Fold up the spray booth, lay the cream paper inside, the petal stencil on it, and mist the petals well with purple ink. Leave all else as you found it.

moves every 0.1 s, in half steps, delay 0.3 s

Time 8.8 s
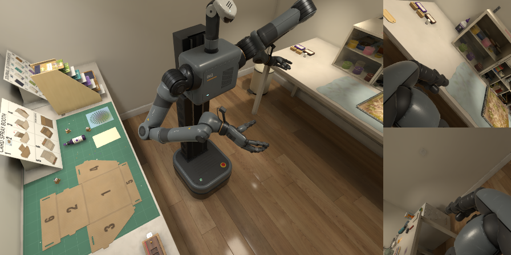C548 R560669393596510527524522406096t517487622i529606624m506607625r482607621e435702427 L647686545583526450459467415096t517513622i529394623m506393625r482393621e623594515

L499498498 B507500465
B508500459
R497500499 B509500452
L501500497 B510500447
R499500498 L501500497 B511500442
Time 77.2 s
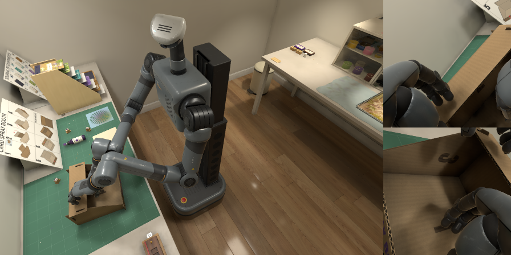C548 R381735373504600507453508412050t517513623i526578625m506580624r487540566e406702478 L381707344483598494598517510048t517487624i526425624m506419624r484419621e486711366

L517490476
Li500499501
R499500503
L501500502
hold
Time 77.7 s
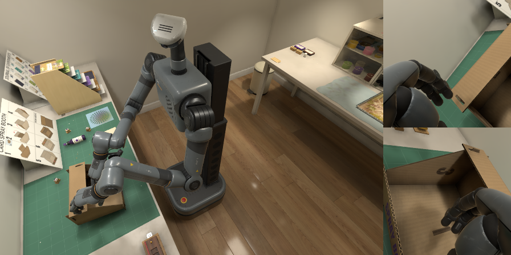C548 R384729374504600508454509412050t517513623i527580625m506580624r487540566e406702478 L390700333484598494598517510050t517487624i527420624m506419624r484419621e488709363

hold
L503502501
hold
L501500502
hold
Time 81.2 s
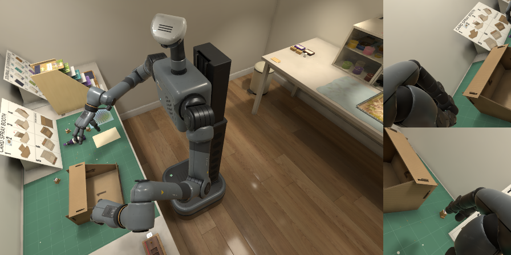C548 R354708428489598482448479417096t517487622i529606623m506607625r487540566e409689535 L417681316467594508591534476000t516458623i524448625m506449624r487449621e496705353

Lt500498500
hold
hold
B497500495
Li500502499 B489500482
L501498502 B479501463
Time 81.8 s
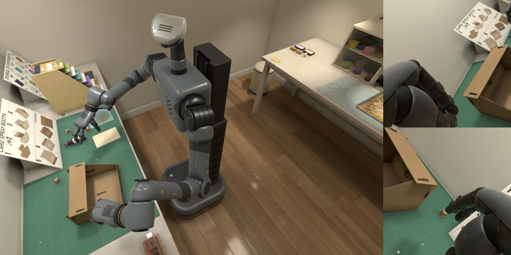C548 R354708428489598482448479417096t517487622i529606623m506607625r487540566e409688535 L417681317467594508591534476000t516460623i524448625m506450624r487449621e496705353

R505496506 L504496507 B470502446
L503494510 B465502439
R503498505 L503496505500500500500 B464502441
Lt501497499 B469502449
B477501462
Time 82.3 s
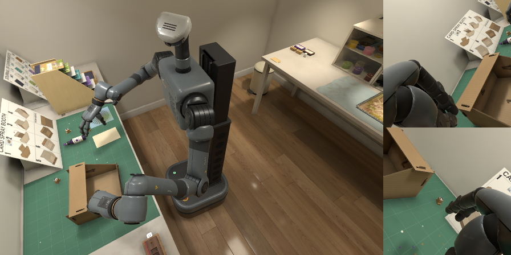C548 R362708449487598484438480424096t517487622i529606623m506607625r487540566e434688551 L410682331468594512587534465000t516460623i524449625m506450624r487449621e493705358

Li500503499 B488500481
R496502496 L496504496t501497500
L497504495
hold
Li500502499
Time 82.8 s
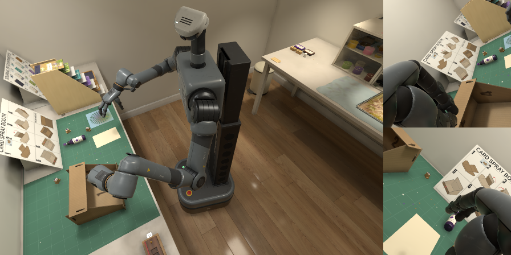C548 R375708473484598486428479434096t517487622i529606623m506607625r487540566e456688561 L406681349470594517581534453000t516460623i524449625m506450624r487449621e491705362

hold
Lt500498499
hold
hold
hold
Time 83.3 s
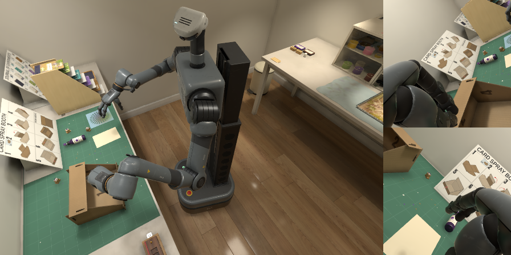C548 R374708471485598486428479434096t517487622i529606623m506607625r487540566e455688560 L406681348470594517582534454000t516459623i524448625m506450624r487449621e492705362

hold
Re493480513
Re480446532
Re473424540 Lt501497499i500503499
R500498500e472418534
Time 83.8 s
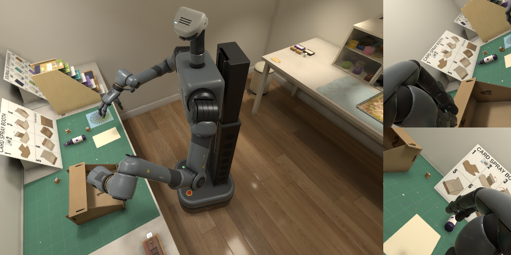C548 R374708472485598486428479434096t517487622i529606623m506607625r487540566e455687562 L406681348470594517582534453000t516459623i524448625m506450624r487449621e491705362

Re476420528
Re477422521
R501500497e475426513
R499500498500498500500e480434510 Lt501498499i500502499
R500500500e483436506
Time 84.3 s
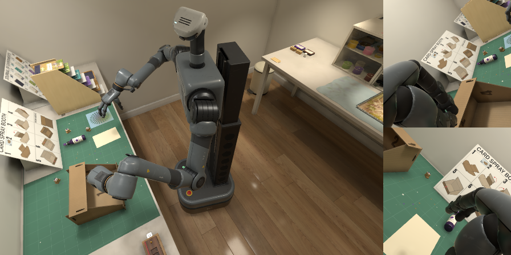C548 R374708472485598486428480434096t517487622i529606623m506607625r487540566e448666570 L405681348470594517582534453000t516459623i524448625m506450624r487449621e491705362

Re488452504
hold
hold
hold
Rm500498500
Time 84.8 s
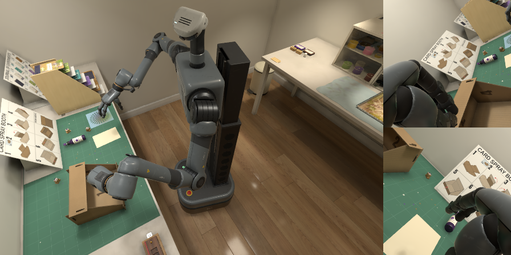C548 R374708472485598486428480434096t517487622i529606623m506607625r487540566e444653571 L405681348470594517582534453000t517459623i524448624m506450624r487449621e491705362

Rm500482498 Lt501497500i500503500
Rm500452484
Ri500499500m500443461 Li500503499
Rm500461455
Rm500485468
Rm500497487 Lt500498499i500502499
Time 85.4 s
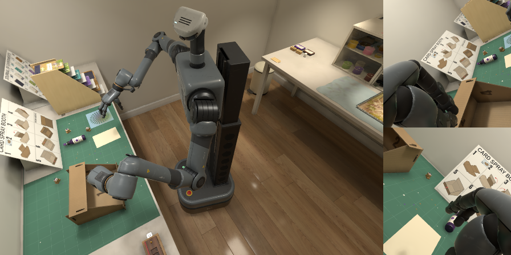C548 R374708472485598486428480434085t517487622i529606623m506571616r487540566e444653571 L405681348470594517582534453000t517460623i524448625m506450624r487449621e491705362

Rm500499496
hold
hold
hold
Lt501497499i500503499
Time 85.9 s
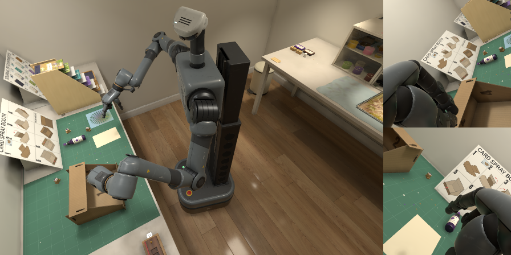C548 R374708471485598486428480434071t517487622i529605623m506544575r487540566e444653571 L405681348470594517582534453000t516459623i524448625m506450624r487449621e491705362

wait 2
R495542498
R491582496
R490600494 Li500502499
R490600494e500568478
R492596493499498503500e503564476
R492590493
R496574497
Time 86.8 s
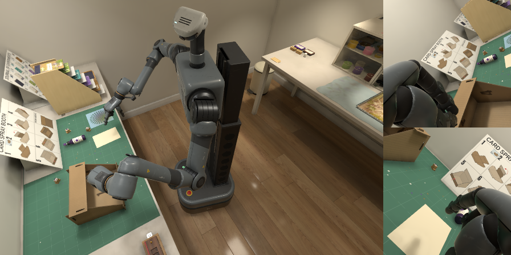C548 R372728471485598486428480434071t517487622i529605623m506544575r487540566e443667567 L405681348471594517582534453000t516459623i524448624m506450624r487449621e491705362

R500556500
R500538500
R500526500
R500514500
hold
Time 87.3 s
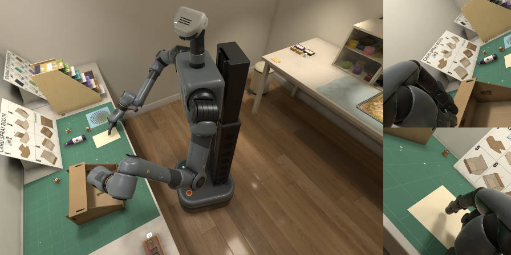C548 R370746470484598485429479433071t517487622i529605623m506544575r487540566e445679562 L405681348470594517582534453000t516459623i524448624m506450624r487449621e491705362

Ri500499501
Ri500498501
Rt500501500
R500506500
R506512504493500508500i499496501
R515522508482500518500
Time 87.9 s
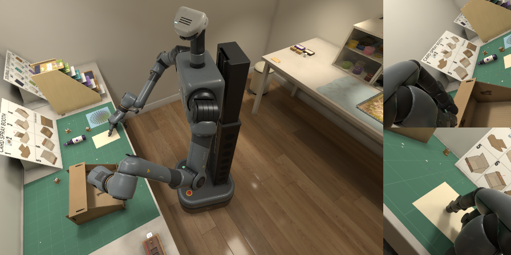C548 R370747470483597485429478433073t517486622i529608623m506544575r487540566e446680562 L406681348470594517582534453000t516459623i524448624m506450624r487449621e491705362

R528526515478500522500t500503501i499495501
R535524520478500522500
R539524523480500522500t500500501i499492502
R540524522481500521500i499490503
R540524522483502520500t500499500i499489503
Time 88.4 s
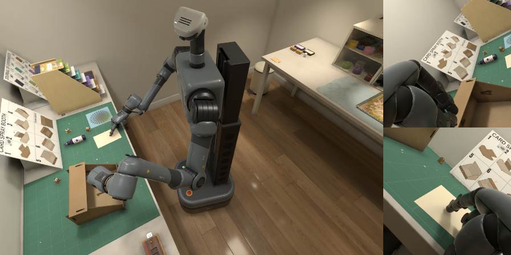C548 R374750471471591472433459438072t517487622i529608622m506544575r487540566e467694559 L406681348470594517582534453000t516459623i524448624m506450624r487449621e491705362

R541530524482502518500i499491503m500498500
R541530524482502518500i499489503
R539522523484500517500i498484504
R526504516490500512500
R510486506
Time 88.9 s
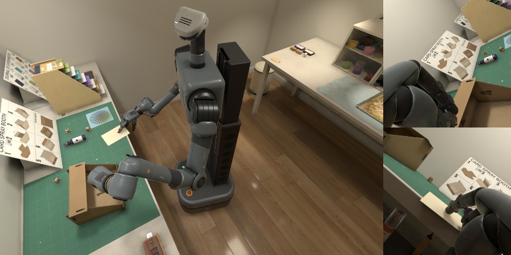C548 R384753476453577456444436448071t517487622i529607623m506544575r487540566e493705547 L406681348470594517582534453000t516459623i524448624m506450624r487449621e491705362

R500478500492502502500
R497480499483504506500 Li500503499
R498480496478506509500i500502500
R501480493476504510500i501512498
R501482493474504511500i501513497
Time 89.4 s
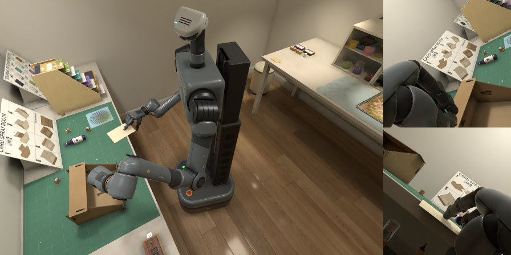C548 R388751478447568450449427454064t517487622i528593626m506543575r487540566e499705545 L406681348470594517582534453000t516459623i524448624m506450624r487449621e491705362

R496482493474504511500i501509497 L500500500
R497490495484504508500
R499496498495502503500e504506485
Lt500498499
hold
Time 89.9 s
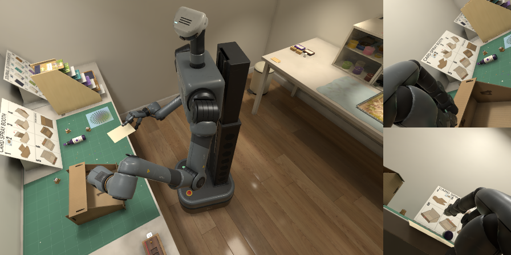C548 R387745476439549438456414476069t517487622i529601625m506543575r487540566e502709535 L406681348470594517582534453000t516459623i524448624m506450624r487449621e491705362

hold
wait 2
R499500498
Lt501497500
hold
hold
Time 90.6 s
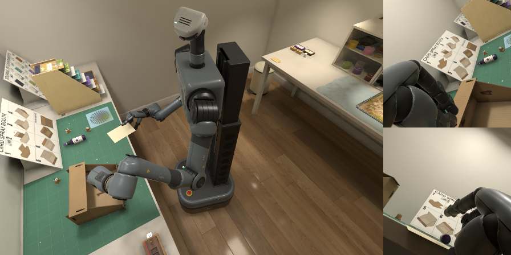C548 R387745476438548438456413477068t517487622i529601625m506543575r487540566e502710534 L406681348470594517582534453000t516460623i524449624m506450624r487449621e491705362

hold
R505500502
R509500504
hold
hold
hold
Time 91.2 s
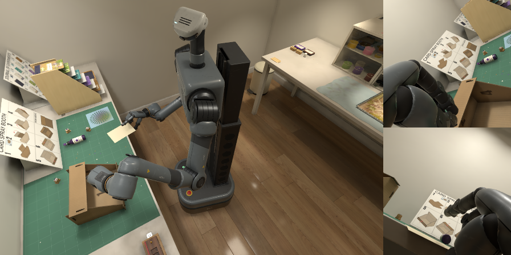C548 R388745476438548438456413477068t517487622i529601625m506543575r487540566e503709534 L406681348470594517582534453000t516459623i524448624m506450624r487449621e491705362

Rt509511502i501506498m500499493r500498495
Rt507518503i499492502
Rt504533504i498486503m500498493r500498495
Rt500530501i499486503m500498495r500499497 Li500502500
Rt500528499i498486501r500499498
Rt502522497i499485500 Lt500498499
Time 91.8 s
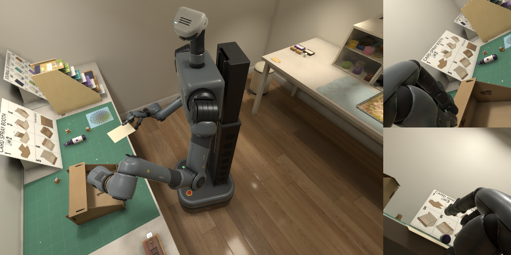C548 R388745476438548438456413477058t523497624i529601625m506543569r487539563e503709534 L406681348470594517582534453000t516459623i524448624m506450624r487449621e491705362

Ri499485500
Rt501508499i499489499
hold
Ri500498500 Lt501497500i500503499
hold
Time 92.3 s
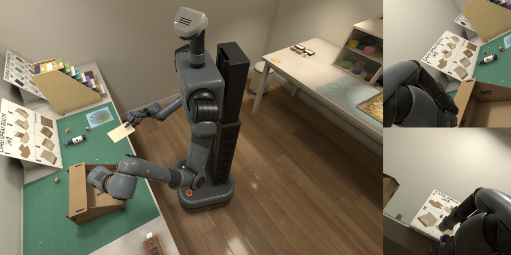C548 R388745476438548438456413477001t525537624i525568628m506541565r487538560e503709534 L406681348470594517582534453000t516460623i524448625m506450624r487449621e491705362

Lt501497499
Ri500501500 Li500502499
Ri500499500
R500484500503500496500 Lt501497499i500503499
R497460499504500494500i500502500
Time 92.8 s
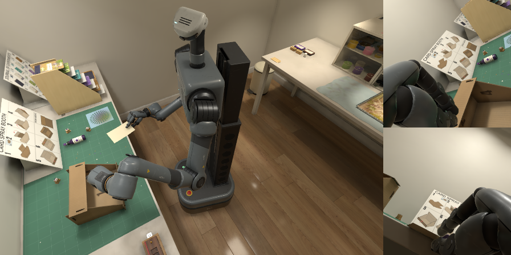C548 R388745476438548438456413477000t525539624i525564628m506541565r487538560e503709534 L406681348470594517582534453000t516460623i524449625m506450624r487449621e491705362

R494442496504500491500i500501500 Li500503499
R487434493505500488500
R480422488507500487500i500504501 Li500502499
R475410481509500487500
R473404478509500487500i500502501 Lt500497499
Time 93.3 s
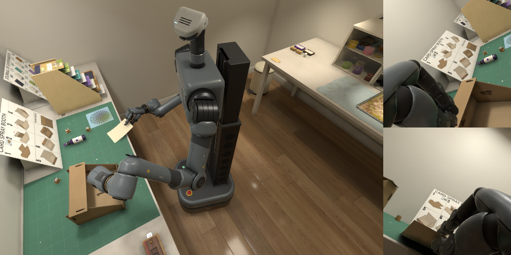C548 R387734475442554439450417474000t525539624i525561627m506541565r487538560e504706540 L406681348470594517582534453000t516460623i524449625m506450624r487449621e491705362

R471402479506502486500i500498500
R471402479506502486500
R473406478509500487500i500499500
R476418479509500487500
R478432480507502487500
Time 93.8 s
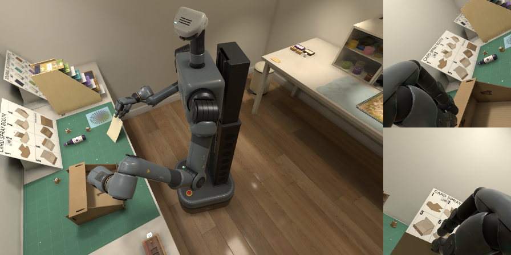C548 R380709469450566444439427468000t525539624i525562628m506541565r487538560e490700555 L406681348470594517582534453000t516459623i524448625m506450624r487449621e491705362

R483444479506510490500
R489456479507522496500e459516476
R494464479507532501500
R494470479507534501500
R494476479507534501500i500501500
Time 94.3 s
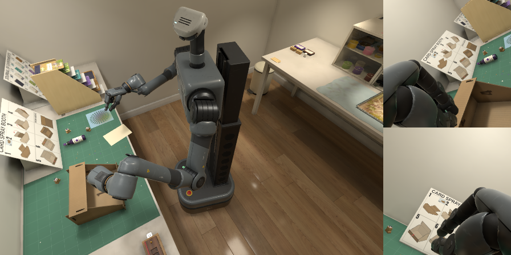C548 R375693464455574451431436467000t525539624i525562628m506541565r487538560e472692563 L405681348470594517582534453000t516459623i524448625m506450624r487449621e491705362

R496480479507536501500 Lt501497499i500503499
R496484479507536501500
R498486479507534501500i500503501e459526429
R498488479507534501500e458518430
R496488479507534501500i500502500 Li500502499
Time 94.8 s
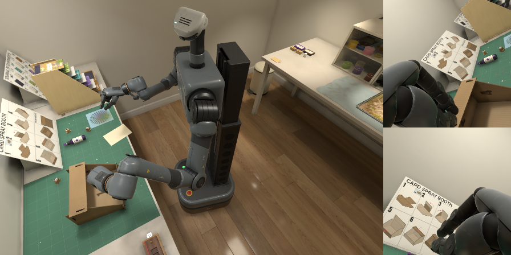C548 R373686459441577475423437489000t525539624i525561627m506541565r487538560e462706542 L405681348470594517582534453000t516459623i524448625m506450624r487449621e491705362

R496488479507534501500i500497499
R496488479509534500500i500495499
R496488479509534500500i500494499
R496488479507534501500i500495499
R497492486504524500500i500498499
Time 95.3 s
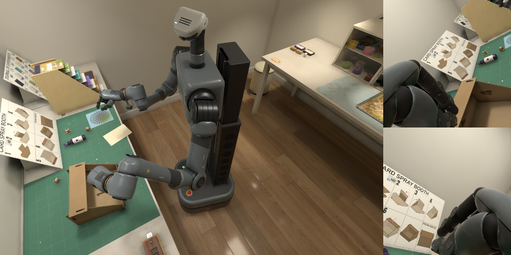C548 R372683455436577501424436510000t525539624i525561627m506541565r487538560e452710522 L406681348470594517582534453000t516459623i524448625m506450624r487449621e491705362

Ri500501500
R501500502i500500499
R502500504500500500500i500498499
Ri500497499
R499500498i500496498 B500500505
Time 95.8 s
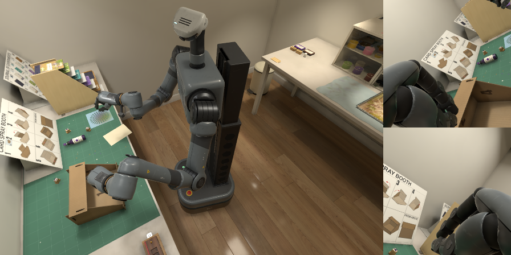C548 R371682452437577515426436520000t525539624i524557626m506541565r487538560e447709510 L406681348470594517582534453000t516459623i524448625m506450624r487449621e491705362

B500500515
Ri500497498 B500500529
Ri500496498 B500500543
R503498496i500495497 L503500496 B500500554
L504500496 B500500563
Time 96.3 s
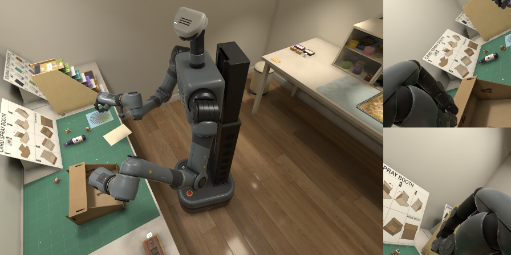C548 R371682447437577512425436517000t525539624i524553624m506541565r487538560e445709508 L410681344470594516584534457000t516459623i524448625m506450624r487449621e495705361

Ri500495497 L504500498 B500500569
R502500499i500494497 B500500573
Ri499494496 Li500503499 B500500575
B501500576
Ri499494496 B501500573
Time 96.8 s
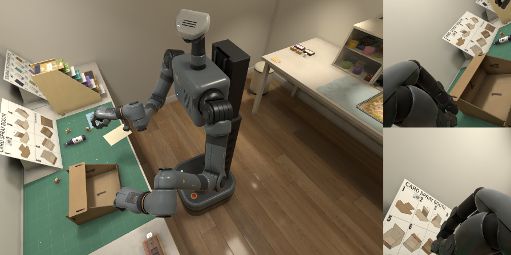C548 R378682414436577497423436499000t524538624i524551622m506541565r487538560e435709491 L440681323467594508591534478000t516459623i524448625m506450624r487449621e519705360

Ri499494496 B500500569
Ri499493496 B500500561
Ri499494496 B500500551
Ri499494496 B501500539
R496500502 L496500502 B501500527
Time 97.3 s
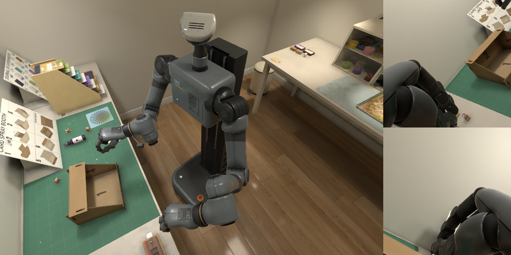C548 R395682381439577480426436479000t524536624i524548620m506541565r487538560e429709470 L479681309466594499594534503000t516459623i524448625m506450624r487449621e544705366

Ri499494496 B500500513
R495500503i499494495 L496500500i500502499
L496498502
R499500503i499493495
Ri499493495
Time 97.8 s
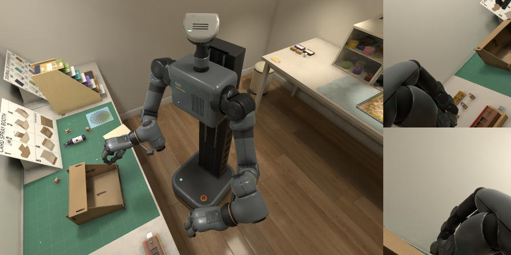C548 R402681371441577475429436473000t524536625i524547618m506541565r487538560e428709463 L492681307466594496593534511000t516459623i524448625m506450624r487449621e552705369

hold
Ri499493495
hold
hold
R496518515500486500500t494494499i501517509m500502509r500502507
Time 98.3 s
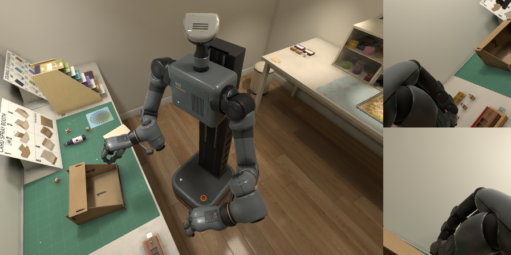C548 R402681371441577475428436473000t524535625i524546616m506541565r487538560e428709463 L491681307466594496593534510000t516459623i524448624m506450624r487449621e552705369

R495538530500472500500t494489499i502523509
R495546538502468499500t493483499i502526507
R495544538502468499500t497482499i502521501m500502504r500501502
R496544536500466500500t499482500i502518500
R497544533500466500500t500482500i502518500m500501501
R497546535503468501500t500482500i502517500 Li500503499
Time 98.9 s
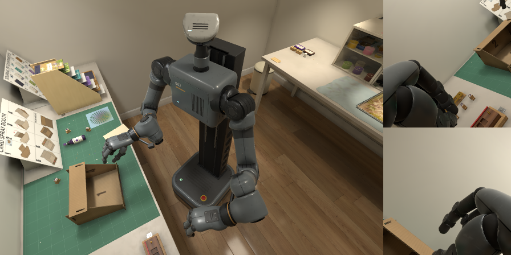C548 R401690378448577463436436457022t517519624i526573625m506543574r487540566e426710484 L491681307466594496593534510000t516459623i524448624m506450624r487449621e552705369

R496546536502468499500t500482499i502517500e483454603
R493544535500468500500t500484498i502514499e483446596
R495544534500468500500i501509498
R497546533502466499500
R497544533502466499500
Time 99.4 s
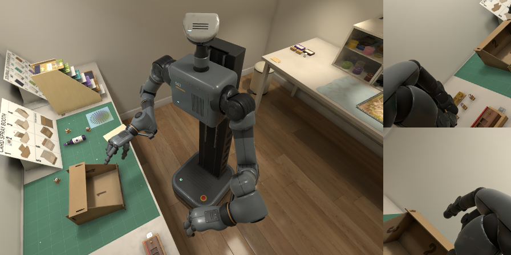C548 R401702387461577450453437439065t517491623i529602625m506544575r487540567e422700513 L491681307466594496593534511000t516459623i524448624m506450624r487449621e552705369

R495544534500468500500
R495546534500468500500
R497546533502466499500
R497542530502468499500
R497526521502480499500
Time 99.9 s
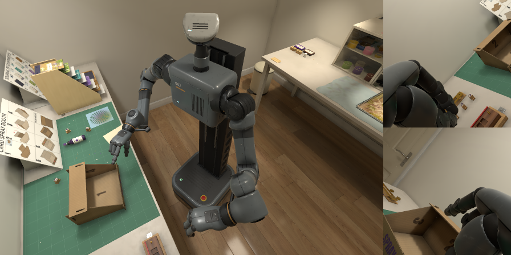C548 R400714396479578441474437427069t517487622i529602625m506544575r487540567e424688530 L491681307466594496593534511000t516459623i524448624m506450624r487449621e552705369

R499508507
hold
hold
B500500499
B500500493
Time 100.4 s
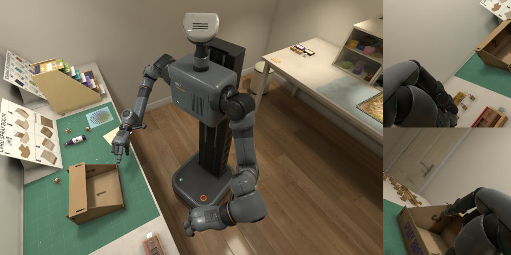C548 R400720400488579439485438423069t517487622i529602625m506544575r487540567e426687533 L491681307466594496593534511000t516459623i524448624m506450624r487449621e552705369

B500500481
L498500501 B500500466
R499500503 B500500454
R497500504 L496500502 B500500444
L496498502t500498499 B500500436
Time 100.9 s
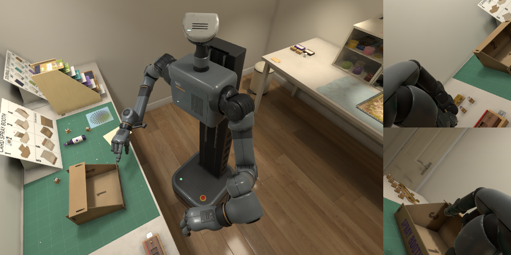C548 R398720406485579440481438424069t517487622i529602625m506544575r487540567e430687537 L484681308466594498594534506000t516459623i524448624m506450624r487449621e547705367

B500500429
B500500425
Li500502500 B500500424
R501500502 B500500425
L500500500 B500500428
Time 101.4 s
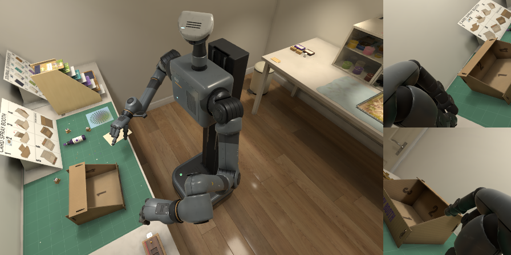C548 R388720435471579446463438431069t517487622i529602625m506544575r487540567e452686554 L447681319467594506592534483000t516460623i524448624m506450624r487449621e524705361

Lt501497500i500503499 B500500435
B500500444
L502500499 B499500455
R499500498 B499500467
R501500497 L504500498 B500500480
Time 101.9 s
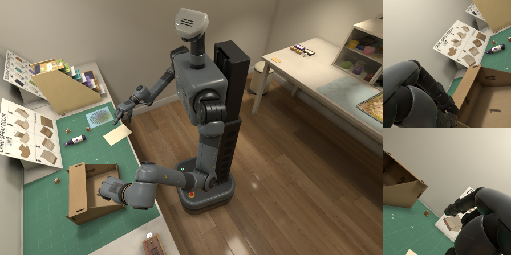C548 R386720467458579455447438442069t517487622i529602625m506544575r487540567e478686566 L414681340469594515585534460000t516460623i524449625m506450624r487449621e499705361

hold
R498500496 L503500496
hold
L502500499
hold
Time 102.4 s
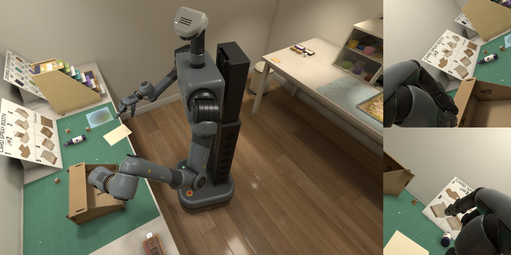C548 R387720475455579458443438446069t517487622i529602625m506544575r487540567e485687568 L407681347470594517582534454000t516459623i524449625m506450624r487449621e492705362

hold
Li500502499
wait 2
R496536497
R490574494
R489588492
